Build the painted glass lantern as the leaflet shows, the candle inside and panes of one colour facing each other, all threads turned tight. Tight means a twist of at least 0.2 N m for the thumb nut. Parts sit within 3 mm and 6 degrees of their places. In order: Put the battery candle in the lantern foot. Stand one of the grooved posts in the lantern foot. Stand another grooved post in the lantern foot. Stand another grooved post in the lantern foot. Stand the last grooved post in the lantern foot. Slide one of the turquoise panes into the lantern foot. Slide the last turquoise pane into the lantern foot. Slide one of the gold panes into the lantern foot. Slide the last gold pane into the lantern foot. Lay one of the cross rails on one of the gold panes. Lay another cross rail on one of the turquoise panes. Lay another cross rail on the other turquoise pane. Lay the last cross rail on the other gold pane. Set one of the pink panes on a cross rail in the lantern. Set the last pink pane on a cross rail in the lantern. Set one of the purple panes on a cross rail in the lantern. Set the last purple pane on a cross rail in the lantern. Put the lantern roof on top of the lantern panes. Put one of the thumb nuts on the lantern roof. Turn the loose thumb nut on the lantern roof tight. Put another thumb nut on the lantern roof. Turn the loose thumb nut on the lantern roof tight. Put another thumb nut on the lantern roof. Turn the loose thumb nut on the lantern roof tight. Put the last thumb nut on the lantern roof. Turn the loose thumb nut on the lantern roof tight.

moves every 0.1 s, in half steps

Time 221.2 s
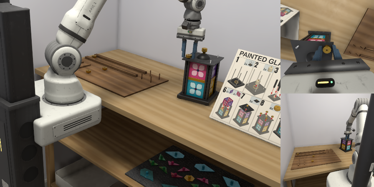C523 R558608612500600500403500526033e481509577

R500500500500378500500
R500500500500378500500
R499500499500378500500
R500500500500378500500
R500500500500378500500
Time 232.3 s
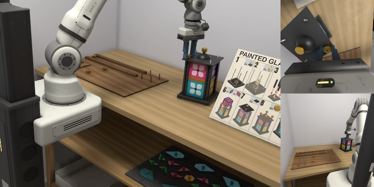C523 R558608612500600500415500447026e481509577

R499500499499624501500
R499500499500624500500
R499500499500618500500
R499500499500580500500
hold
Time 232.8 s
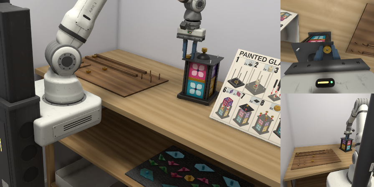C523 R558608612500600500412500547027e481509577

hold
hold
R499500501500502500510
hold
hold
hold
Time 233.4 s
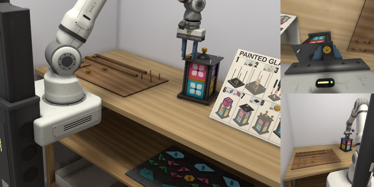C523 R558608612500600500414500550036e481509577

hold
hold
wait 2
R499472499
R490448505500496500500
R463444526500484500500
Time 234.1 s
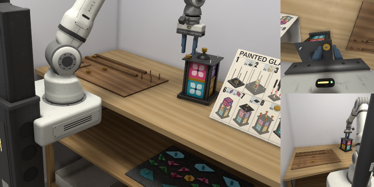C523 R556602613500600500413500549036e479508576

R432464551500468500503
R404488573500440500500
R391506582500416500500
R385520585500402500500
R387528586499400501500
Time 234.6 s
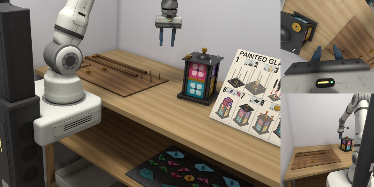C523 R532601632501600500401501488039e466503579

R388532585500398503500
R389534583501398501500
R388536582501398501500
R386538583501398501500
R388540585501398501500
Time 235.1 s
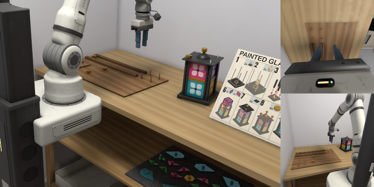C523 R504610653500600500446500416039e458503587

R391542585501398501500
R391546582500398500500
R391552582500398500500
R393558582501398501500
R398564580500400503500
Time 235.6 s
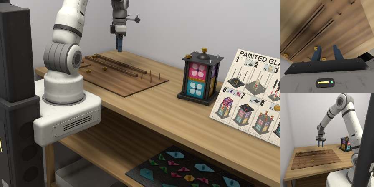C523 R477623674501600500531500405039e452508601

R405574575501406501500
R413584566501416501500
R439584547501444501500
R466572526501470501500
R489544512
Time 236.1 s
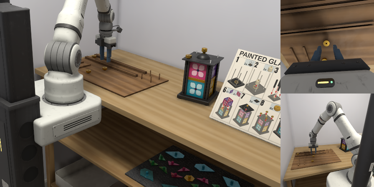C523 R461641686500600500574500433039e447518618

hold
R499502501500500500500
hold
R500500500
R500512500
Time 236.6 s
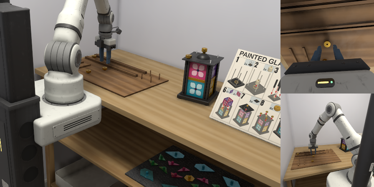C523 R461642686500600500574500433039e447519620

R500532500
R500548500
R501552501
R500538500
R500520500
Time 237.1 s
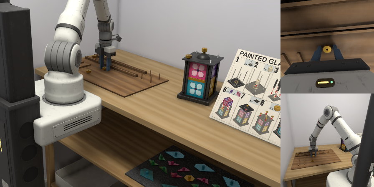C523 R461653686500600500574500433039e448524625

hold
hold
R500500500501500499461
hold
R500498500500500500500
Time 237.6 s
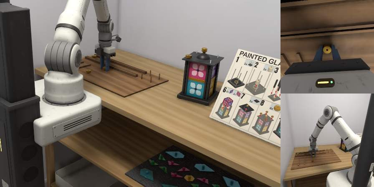C523 R461653686501600500574500433027e448525625

R500498500
hold
hold
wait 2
R501474499
R510446495500496500500
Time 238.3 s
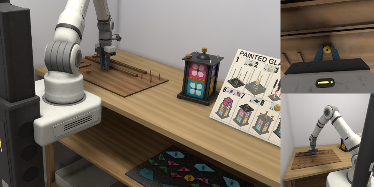C523 R461650687500600500575500433026e448524624

R536422481500482500500
R565416464500462500500
R590420455500440500500
R601428448499424499500
R606438445499414499500
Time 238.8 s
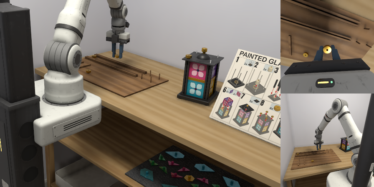C523 R480631677500600500596500473026e453513610

R609442445499412499500
R611444444500412500500
R612446442500412500500
R612448442500412497500
R613450444500412497500
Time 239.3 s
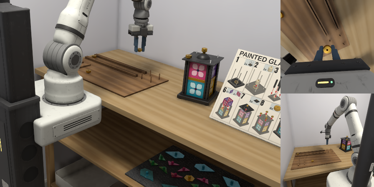C523 R505618664499600501592500540026e462509598

R613452444500412497500
R615454442499412499500
R615456442499412499500
R615456442500412500500
R615458442501412499500
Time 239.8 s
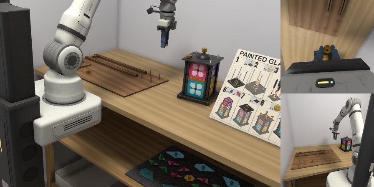C523 R536606647499600500531500595026e472509591

R616460441501414499500
R616468441500420497500
R611476444499430499500
R589496456499452499500
R561510469499476499500
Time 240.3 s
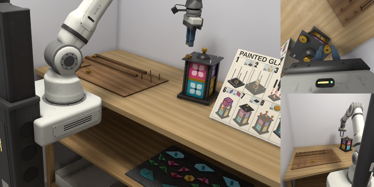C523 R562600634499600500475500597026e485515587

R530514484
R510506495501498499500
hold
hold
hold
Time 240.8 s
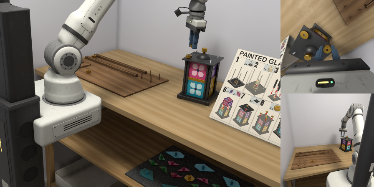C523 R565602633500600500473500596026e487516587

R510500504
R522500506
R529502507
R524506506
R514512505
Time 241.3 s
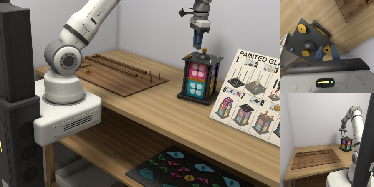C523 R570603634500600500474500596026e491519588

R506520503
R503522500
R500520500
R500512500
R500506500
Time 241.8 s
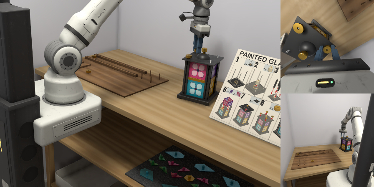C523 R570607634500600500474500596026e493521589

hold
hold
R500498500500548500500
R500498500500598500500
R500498500500626500500
R500498500500628500500
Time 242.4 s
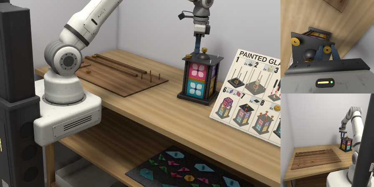C523 R570607634500600500526500596026e493521589

R500498500500628500500
R500498500500628500500
R500498500500628500500
R500498500501628501500
R500498500501626501500
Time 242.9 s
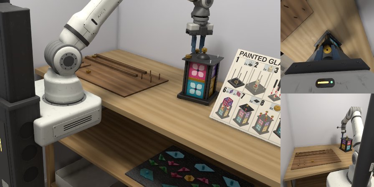C523 R570607634500600500598500519026e492521589

R500498500500626500500
R500498500500628500500
R500498500501628501500
R500498500501628501500
R500498500501628501500
